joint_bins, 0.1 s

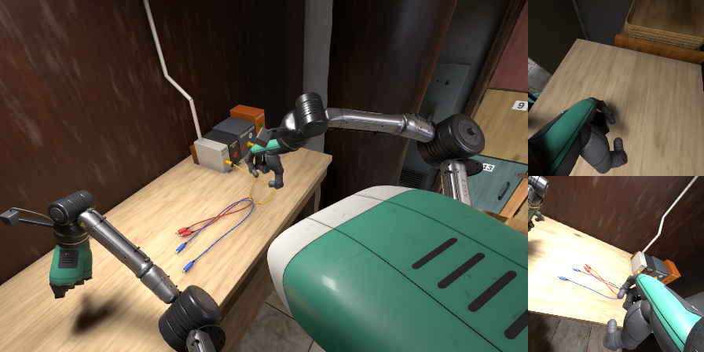R joints 142 46 -90 110 -82 80 -118, 480 -70 272, -3 15 -99, 99 15 -1, 25, tips 16 18 107, 17 72 108, 6 44 74, -10 40 66, -21 39 60. L joints 81 -7 26 70 -58 -115 123, 638 407 124, 58 17 -79, 77 -44 47, 15, tips 17 -26 106, 17 -68 108, 6 -43 74, -10 -40 66, -21 -39 60. Torso joints 161. Base. Camera 41 188 678, 68 -41 -61, -55 -83 -6

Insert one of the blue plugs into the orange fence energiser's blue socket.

118 122 126 126 122 115 130 42 128 127 128 128 127 128 128 128 128 128 128 128 128 128 128 128 128 128 128 128 128 128 39 128 128 128 128 128 128 128 128 128 128 128 128 128 128 128 128 128 128 128
